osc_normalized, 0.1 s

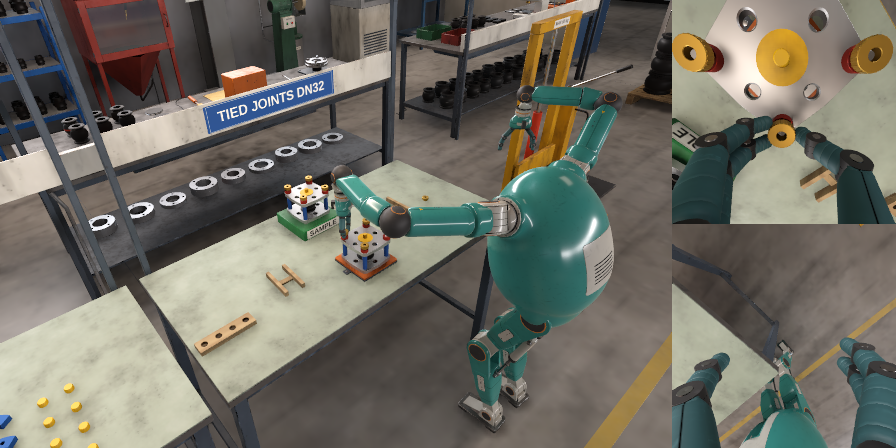R 367 -412 221, 0 0 -100, -66 -75 1, 121, tips 0 -70 145, 12 68 146, -12 68 147. L 486 484 141, 1 -1 -100, -68 73 -1, 22, tips 0 19 145, 12 -21 146, -12 -20 146. Base. Camera -565 1326 1111, 65 -50 -57, -63 -77 -5

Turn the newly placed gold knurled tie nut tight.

[0.000, 0.000, 0.000, 0.000, 0.000, 0.000, -0.91, 0.000, 0.000, 0.000, 0.000, 0.000, 0.000, 0.000, 0.000, 0.000, 0.002, 0.001, 0.000, 0.008, -0.005, -0.341, 0.91, 0.000, 0.000, 0.000, 0.000, 0.000, 0.000, 0.000, 0.000, 0.000, 0.000, 0.000, 0.000]
